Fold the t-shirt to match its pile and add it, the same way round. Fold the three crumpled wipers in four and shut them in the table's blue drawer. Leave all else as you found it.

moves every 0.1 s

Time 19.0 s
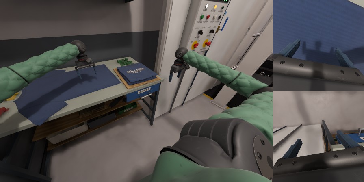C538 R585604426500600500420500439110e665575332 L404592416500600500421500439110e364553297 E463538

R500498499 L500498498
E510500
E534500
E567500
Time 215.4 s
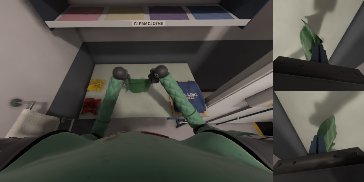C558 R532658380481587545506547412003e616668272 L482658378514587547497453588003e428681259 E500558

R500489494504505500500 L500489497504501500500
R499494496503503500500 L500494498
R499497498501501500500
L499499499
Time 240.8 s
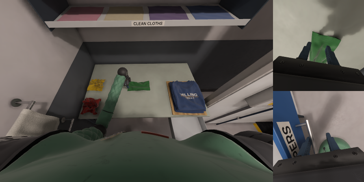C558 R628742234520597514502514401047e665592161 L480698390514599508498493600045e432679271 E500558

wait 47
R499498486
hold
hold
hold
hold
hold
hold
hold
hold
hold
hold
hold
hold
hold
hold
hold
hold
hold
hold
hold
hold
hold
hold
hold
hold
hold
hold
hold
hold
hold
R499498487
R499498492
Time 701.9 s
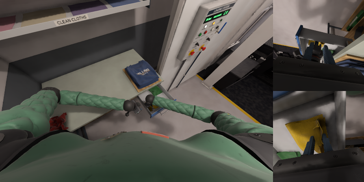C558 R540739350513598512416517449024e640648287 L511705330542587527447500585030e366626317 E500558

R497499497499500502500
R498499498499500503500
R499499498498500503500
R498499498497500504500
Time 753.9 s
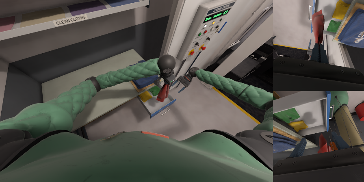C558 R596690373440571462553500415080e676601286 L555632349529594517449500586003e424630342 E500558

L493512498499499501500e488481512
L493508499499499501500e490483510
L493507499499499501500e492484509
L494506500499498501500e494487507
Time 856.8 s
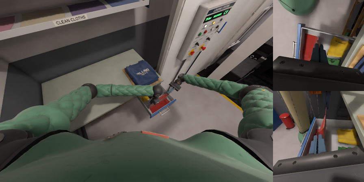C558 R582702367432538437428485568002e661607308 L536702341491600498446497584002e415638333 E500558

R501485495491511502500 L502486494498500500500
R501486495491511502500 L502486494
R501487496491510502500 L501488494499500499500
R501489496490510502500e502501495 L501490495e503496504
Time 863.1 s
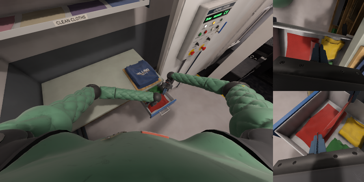C558 R576724377472575440404475513002e647613319 L531724352476595522449468580002e421640332 E500558

R502503496511483499500e497494507 L502503495504501502500
R503502496511483499500e498495506 L501503495504500501500
R502502495511483498500e499496504 L502503495503500501500
R502502495511483498500e500496503 L502504495503500501500
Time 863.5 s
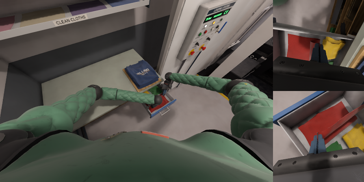C558 R577726376487584447404477485002e649610320 L532726350475593527450464579002e423641332 E500558

R503503495512484498500e501496502 L503503496502500501500
R503504495513484498500 L502504495502500501500
R503504495513485498500 L502504495
R502503494513485497500 L502504494501500501500
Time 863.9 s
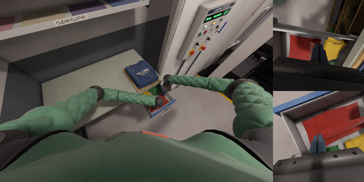C558 R579728374500592462410484461002e652607319 L533728348473592529451461578002e426643331 E500558

R503503494514485497500 L503503496501500501500
R503502495514485497500 L502503496
R502502496513485498500 L501502497501500500500
R500500497512485498500 L501501497501500500500
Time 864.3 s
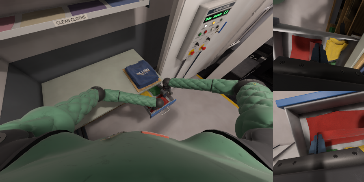C558 R580730373509598482420496440002e655605316 L534730347473591530451460577002e428644330 E500558

R500499498508491498500
hold
hold
hold
L498499501501500501500
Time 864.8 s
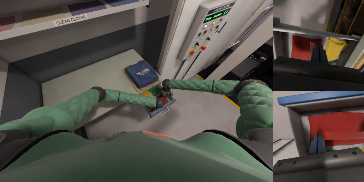C558 R580730372511598487423500436002e656604315 L534730347473591530451460577002e428644330 E500558

L497499502503499502500
L497499503504499502500
L497499504504499502500
L496498506503498502500
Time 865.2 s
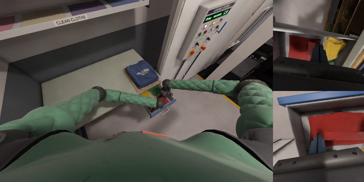C558 R580730372511598487423500436002e656604315 L533730349470589534451455575002e429644330 E500558

L496498506503498502500
L496499505503499502500
L497499503503499502500
hold
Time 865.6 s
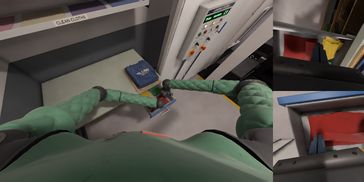C558 R580730372511598487423500436002e656604315 L532730351466587537451451572002e431644331 E500558

hold
L499499499
hold
R499498499499500500500
R499498500495506501500 L498497500499500499500
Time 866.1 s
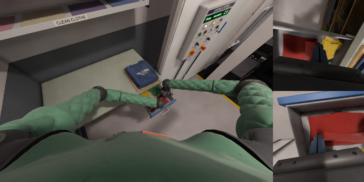C558 R580730372511598485423499436002e656604315 L532730351466587537451450572002e431644331 E500558

R499497501491512502500e491504508 L497495502497500497500
R498496501489516502500 L496492504495499496500
R497495502489517502500 L494490506494499496500e490493505
R496494502489516502500 L494489507494499496500e489492506
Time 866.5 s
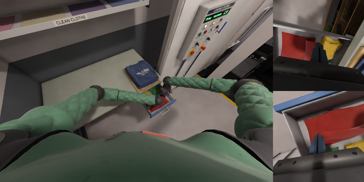C558 R579729373503595469411488456002e654605317 L531727353471591530448458575002e426642331 E500558

R495492504489516502500 L494488507493500495500
R495491504488516502500 L493489506493500495500
R495491505488516502500 L494489506494499496500
R495491505489516502500 L494491505495499497500
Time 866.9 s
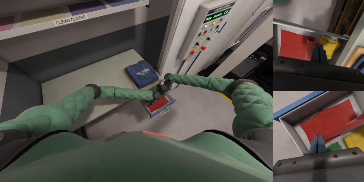C558 R577725376491588454404480481002e651608319 L529723356476595521445469578002e420640333 E500558

R495491505489516502500 L495491506495499497500
R494491505489516502500 L495491506495499496500
R494492505489516502500 L495491506496500496500
R495491505489516502500e487508507 L494491506496500497500
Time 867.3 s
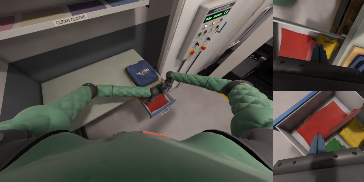C558 R575722378476579444403476507002e649611319 L526720359481597515443477579002e416638333 E500558

R496492504489516501500e488507506 L494491505496499497500
R496493503489517501500e489509504 L496492505496499497500
R496494502488517502500 L496494504496500497500
R497495501489516503500 L497495502497500498500
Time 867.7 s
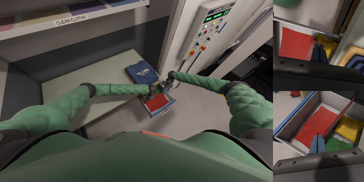C558 R574720380460568439409478534002e647613319 L525718361485598509442484580002e413637333 E500558

R498497500490515502500 L497496501497499498500
R499497500493509501500
hold
R499498500500501500500
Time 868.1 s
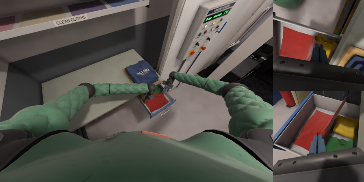C558 R574720380453563438413479545002e646615318 L525717361486599507441486580002e411637333 E500558

hold
hold
hold
hold
R500499498504494499500 L500501498502501501500
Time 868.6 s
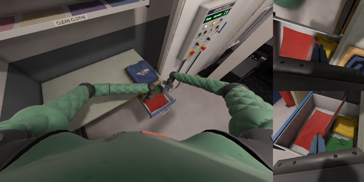C558 R574720380453563439413479545002e647615317 L525717361486599507441486580002e411637333 E500558

R500500498509487498500 L500503497504501502500
R501501497511484498500 L501505496505501503500
R502502495511485497500 L502506495505501504500
R503504495511485497500e497495508 L502507494505501504500
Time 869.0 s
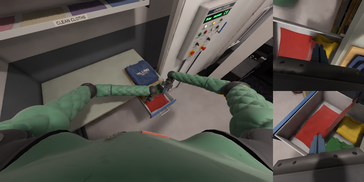C558 R575722379468574441405477522002e648613319 L526720360481597514444478579002e414638333 E500558

R503504495511485498500e497495508 L502507494506501504500
R503504494510485498500 L503506495506501503500
R504504494511485498500 L503506494505501503500
R503504494511484498500 L503506494505500504500
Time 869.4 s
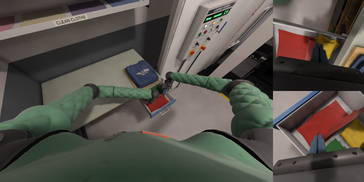C558 R576724377482583447403477497002e649610319 L527723358477595522446469578002e418639333 E500558

R503504495511485498500 L503506494505500504500
R503504495510485498500 L504505493505501503500
R503504494510486498500 L504505493505501503500
R503504494510486498500 L504505492504501503500e514501501
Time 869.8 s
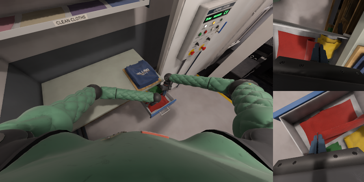C558 R578726375493590456405481476002e651608318 L529725356473592528448462576002e423641332 E500558

R503504494510486498500 L504505492503501502500
R503504494510486498500 L505504492503500502500
R503504494510486498500e501496502 L504504491503500502500
R503503494510486498500 L505504491503501502500
